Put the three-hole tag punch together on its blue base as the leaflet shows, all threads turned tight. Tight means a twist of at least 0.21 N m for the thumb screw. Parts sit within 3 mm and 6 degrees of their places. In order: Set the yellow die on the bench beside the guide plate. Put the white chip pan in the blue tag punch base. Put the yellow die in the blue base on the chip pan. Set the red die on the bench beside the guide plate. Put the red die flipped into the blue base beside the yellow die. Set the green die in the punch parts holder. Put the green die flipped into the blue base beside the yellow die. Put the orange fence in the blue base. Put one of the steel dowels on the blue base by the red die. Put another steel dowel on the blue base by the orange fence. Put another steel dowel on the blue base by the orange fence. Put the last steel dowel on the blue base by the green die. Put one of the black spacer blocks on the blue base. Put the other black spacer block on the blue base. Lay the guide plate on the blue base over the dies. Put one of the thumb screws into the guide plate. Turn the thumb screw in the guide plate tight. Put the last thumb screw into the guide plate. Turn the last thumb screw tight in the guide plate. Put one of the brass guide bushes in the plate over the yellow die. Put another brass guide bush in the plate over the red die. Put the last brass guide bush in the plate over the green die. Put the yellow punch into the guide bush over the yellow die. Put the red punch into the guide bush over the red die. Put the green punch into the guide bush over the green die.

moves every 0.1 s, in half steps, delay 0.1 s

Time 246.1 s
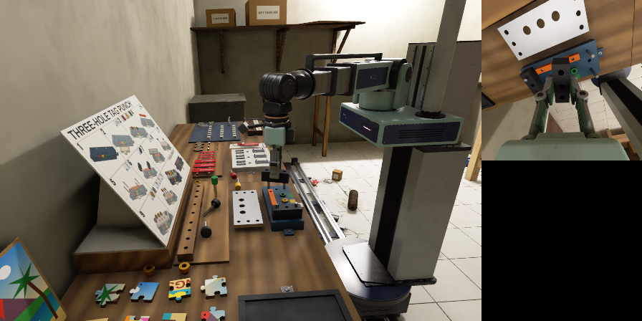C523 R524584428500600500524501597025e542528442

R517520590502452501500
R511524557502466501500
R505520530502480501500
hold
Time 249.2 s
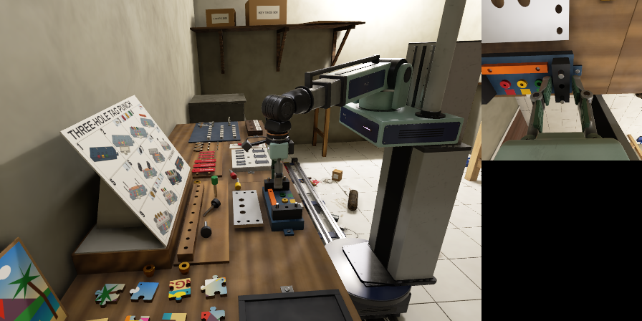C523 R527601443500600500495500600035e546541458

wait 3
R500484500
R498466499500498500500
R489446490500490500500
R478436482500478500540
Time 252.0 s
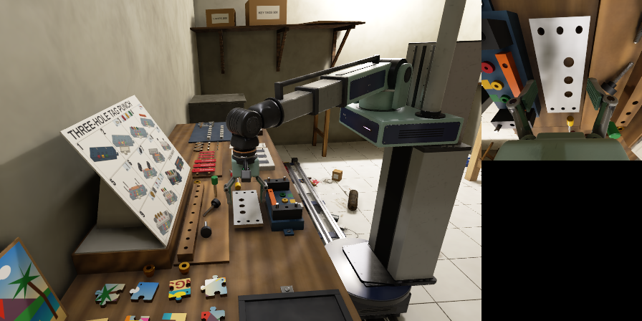C523 R502605422500600501400500495083e522546437

R499522502
R499526502
R500524500
R500520500
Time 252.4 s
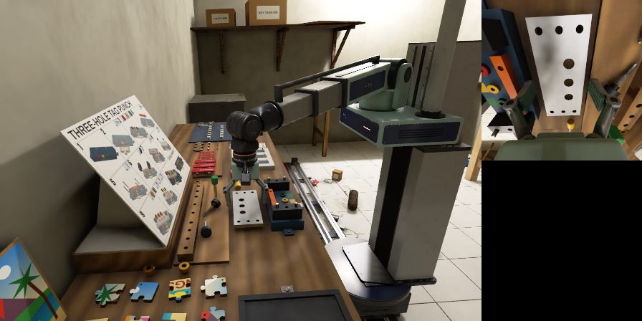C523 R502608423500600501400500496088e522548437

R500514500
hold
hold
R500502500500500500477
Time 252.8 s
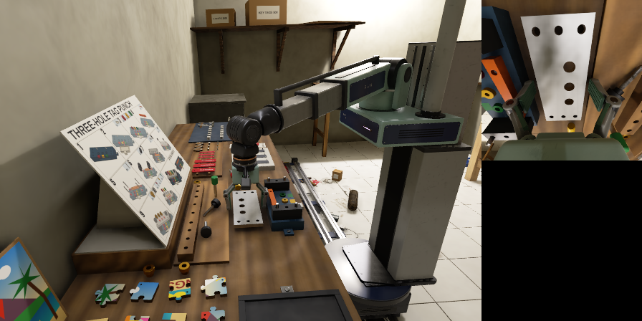C523 R502610423500600501400500496088e522550437

hold
hold
hold
hold
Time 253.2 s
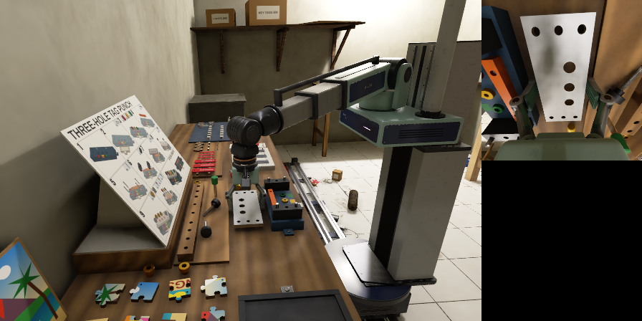C523 R502611423500600501400500496076e522550437

hold
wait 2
R500478500
R500454500
R503424499500506500500
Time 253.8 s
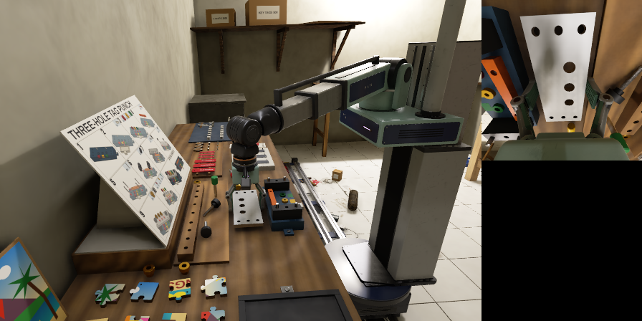C523 R502610422500600501400500496076e522550437

R506404501500516500500
R511406501500544500500
R513420500500572500500
R518438500500596500500
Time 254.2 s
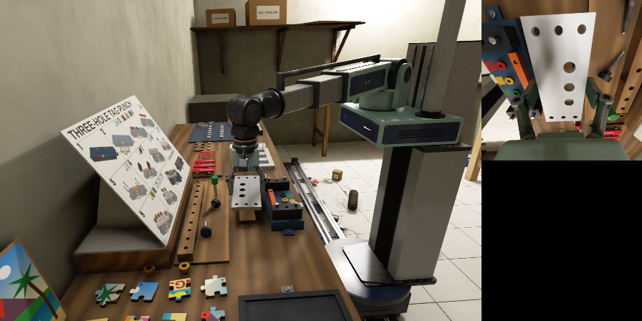C523 R503596423500600501400500509076e522539437

R521450499500606500500
R524460501500612500500
R527466500500614500500
R527472500500614500500
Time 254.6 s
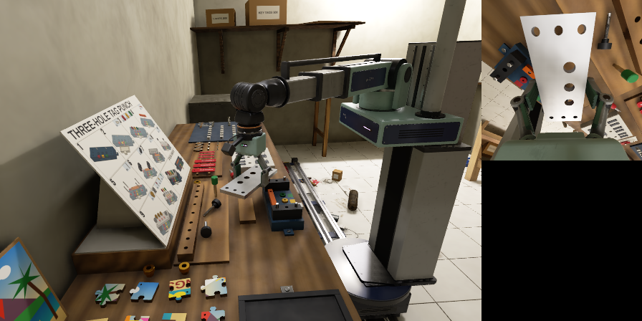C523 R506588423500600501421500561076e525532438

R529476501500614500500
R529480501500614500500
R530484502500614500500
R531488500500614500500
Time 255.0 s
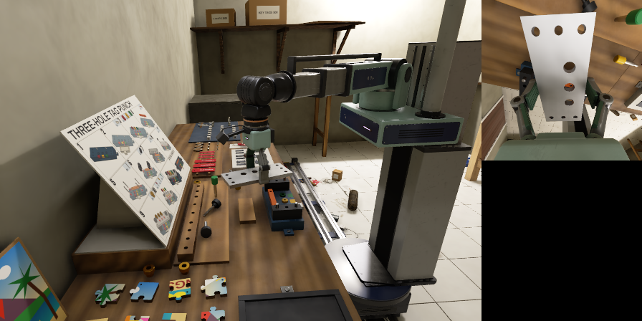C523 R510585423500600500471500596076e529529438

R533492501500614500500
R533496501500616500500
R533498501500616500500
R533502501500616500500
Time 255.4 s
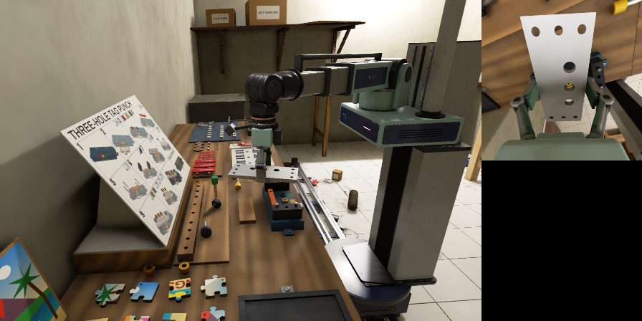C523 R516584423500600500533500595076e534528439

R536506500499614502500
R536512500499614502500
R535516502500614500500
R535520502500612500500
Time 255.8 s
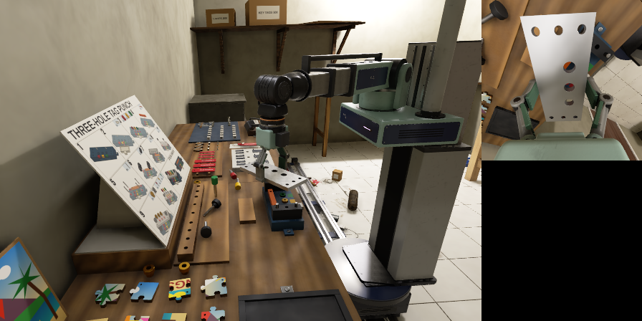C523 R521585423500600500582500558076e539529439

R533528501498604499500
R529538501500576500500
R522546500
R513538500500518500500
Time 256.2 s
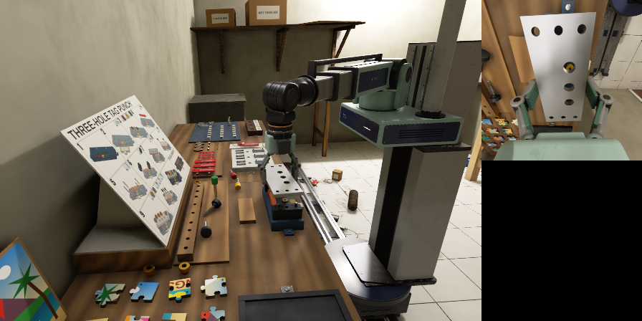C523 R526591423500600500600500509076e544532440

hold
hold
hold
hold
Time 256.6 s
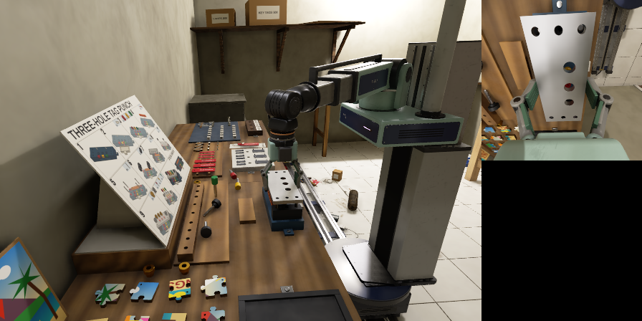C523 R527595423500600500600500505076e546536440

R501502503500502500500
R501506503498502499500
R501508503
R500508500
R500506500
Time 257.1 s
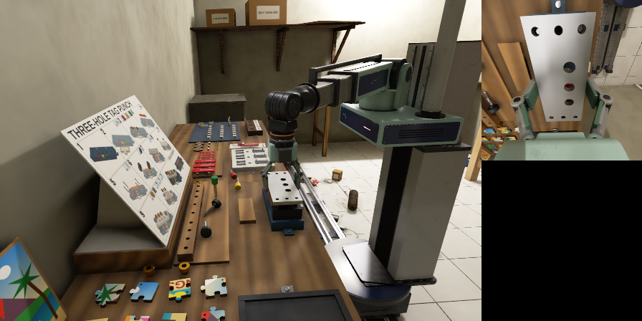C523 R527596424500600499600500504076e545537441

R500506500
hold
hold
hold
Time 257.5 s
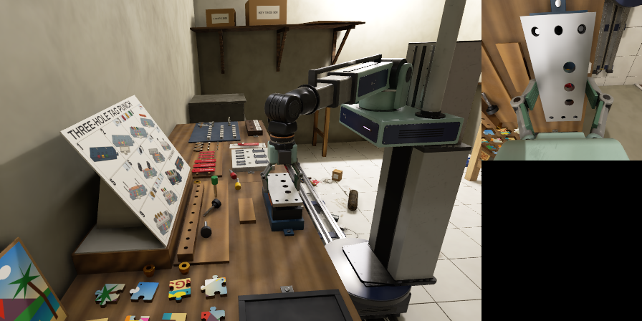C523 R527597424500600499600500504076e545538441

hold
R500506500
R500514500
R500514500
R500512500500500500510
R500506500500500500508
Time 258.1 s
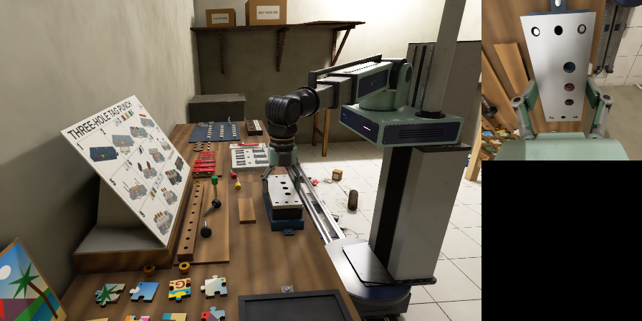C523 R527599424500600499600500504076e545540441

hold
hold
hold
hold
